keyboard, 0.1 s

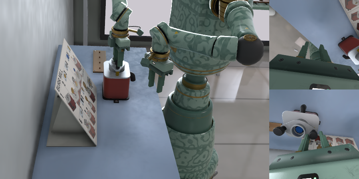R -12 710 1327, -1 100 0, 43 0 -90, 34. L 135 693 1118, 0 100 0, -61 0 79, 37. Base. Camera 1677, 4 54 84, 100 -8 0

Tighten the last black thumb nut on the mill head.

R> w1
